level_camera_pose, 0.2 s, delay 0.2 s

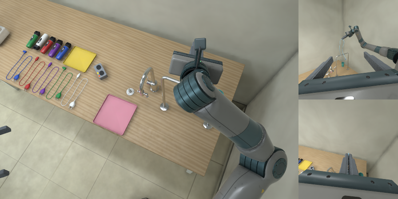R 95 554 406, 15 52 84, 96 12 -25, 3. L -473 569 99, 94 7 34, 35 -19 -92, 128. Camera 1226, -9 92 39, 100 9 0
R524638351515552584596512475003 L382642275594507534535481408128

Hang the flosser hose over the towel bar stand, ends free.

R523670351530557576593502462000 L382642275594507534535482408128
